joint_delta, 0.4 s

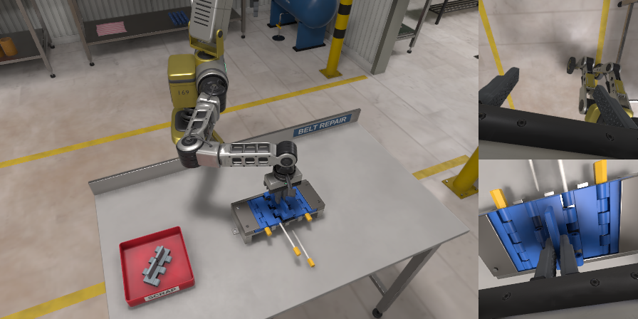R joints 86 110 -79 98 -88 97 -117, 240 -589 106, 0 -1 -100, -97 -26 1, 8. L joints 15 135 2 96 137 -102 6, 294 416 345, 0 0 -100, 0 -100 0, 110. Torso joints 378. Base. Camera 23 -1255 985, 8 70 -71, 99 -12 0

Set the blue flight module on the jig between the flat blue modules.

R496504489506500485502498
